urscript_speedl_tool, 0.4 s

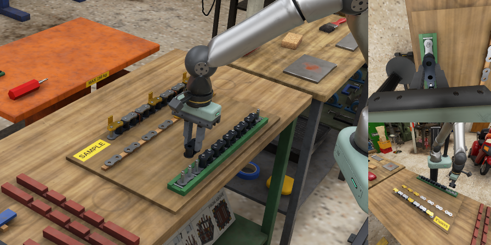R 82 761 1160, 0 100 0, -84 0 54, 21. Camera 887, 4 52 85, 100 -8 0

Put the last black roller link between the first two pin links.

speedl(in_tool([-0.022, -0.007, 0.064, 0.00, 0.01, 0.04]), a=5)
rq_move(255)
